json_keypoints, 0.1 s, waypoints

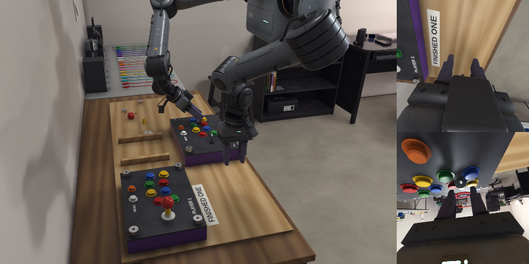R 270 -127 102, -71 2 -71, -3 -100 0, 33. L 268 298 142, 0 0 -100, -100 0 0, 40. Base. Camera 597 1168 720, -22 -86 -46, -97 25 0
{"right": {"points": [355.0, -129.8, 187.0, 270.8, -101.2, 102.3, 269.1, -153.7, 102.5]}, "left": {"points": [267.5, 297.9, 262.5, 237.6, 298.3, 142.4, 297.6, 298.4, 142.5]}, "base": [0.0, 0.0, 0.000]}

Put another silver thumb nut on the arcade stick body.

{"right": {"points": [354.7, -130.3, 173.3, 270.7, -101.2, 88.5, 269.1, -153.7, 88.3]}, "left": {"points": [267.1, 299.1, 262.7, 237.3, 298.5, 142.6, 297.3, 298.3, 142.7]}, "base": [-0.1, 0.1, 0.000]}
